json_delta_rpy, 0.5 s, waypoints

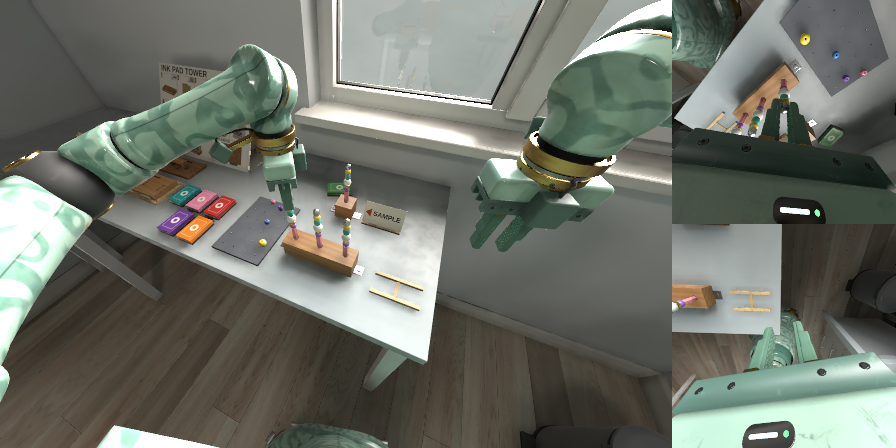R 440 -188 212, 0 1 -100, 0 -100 -1, 26. L 530 156 166, 0 0 -100, 94 35 0, 11. Base. Camera 205 11 476, 66 9 -74, 14 -99 0

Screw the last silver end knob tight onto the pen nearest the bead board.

{"right": {"position": {"x": 0.4, "y": 0.0, "z": 0.6}, "rotation": {"roll": -0.1, "pitch": 0.1, "yaw": 0.1}}, "left": {"position": {"x": -1.1, "y": -0.7, "z": 0.4}, "rotation": {"roll": 0.0, "pitch": 0.1, "yaw": 7.4}, "grip": 0.22}}
